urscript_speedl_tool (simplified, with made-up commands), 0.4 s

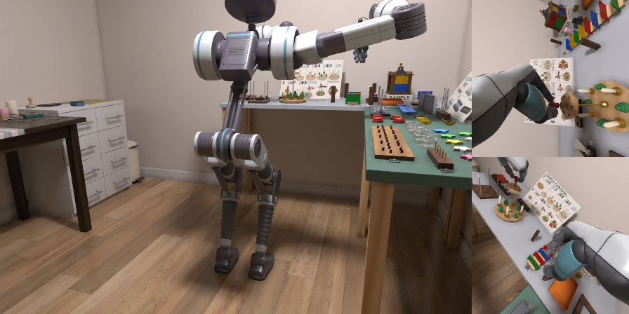R 696 -27 1922, 0 100 0, -10 0 99, 24, tips 21 36 153, 34 80 154, 9 80 154. L 374 -15 2202, -16 77 62, -95 4 -30, 6, tips 23 -38 153, 24 -74 155, 9 -55 82. Base. Camera 1032, -1 26 97, 100 2 0

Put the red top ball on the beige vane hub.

right: speedl(in_tool([0.000, 0.000, 0.000, 0.00, 0.00, 0.00]), a=5)
right: rq_move(202)
right: set_thumb([0.000, 0.000, 0.000])
right: set_index([0.000, 0.000, 0.000])
right: set_middle([0.000, 0.000, 0.000])
left: speedl(in_tool([0.005, 0.001, 0.007, 0.00, 0.00, 0.00]), a=5)
left: rq_move(255)
left: set_thumb([0.000, 0.000, 0.000])
left: set_index([0.000, 0.000, 0.000])
left: set_middle([0.000, 0.000, 0.000])
set_base([0.000, 0.000, 0.000])
